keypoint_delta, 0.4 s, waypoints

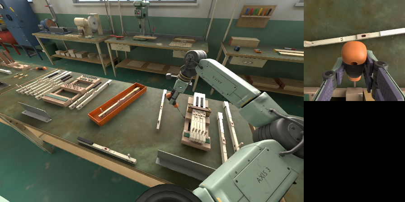R 116 408 485, -26 96 9, 33 0 94, 31. Base. Camera 539, 0 66 76, 100 0 0

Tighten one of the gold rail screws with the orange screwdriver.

R557465480562509482559510473 B500500500
